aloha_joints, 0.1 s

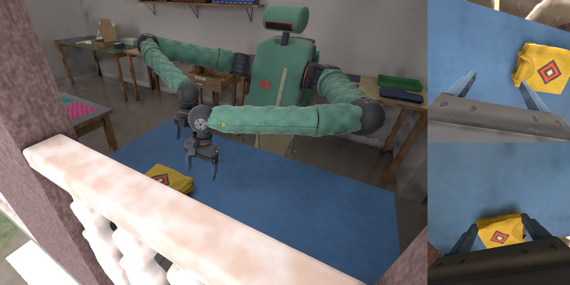R joints 112 47 -113 116 94 -75 67, 719 -186 188, 13 1 -99, 0 100 1, 94. L joints 96 22 -94 86 91 -86 -116, 864 -22 188, 7 0 -100, 0 -100 0, 94. Torso joints 613. Base. Camera 1367 322 725, -72 -42 -56, -51 86 1
[1.676, 0.388, -1.643, 1.506, 1.596, -1.503, -2.024, 0.86, 1.956, 0.820, -1.967, 2.027, 1.634, -1.302, 1.161, 0.85, 0.613, 0.000, 0.000, 0.000]

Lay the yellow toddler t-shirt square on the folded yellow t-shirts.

[1.691, 0.452, -1.629, 1.581, 1.625, -1.539, -2.014, 0.90, 1.990, 0.879, -1.965, 2.067, 1.681, -1.350, 1.131, 0.90, 0.613, 0.000, 0.000, 0.000]
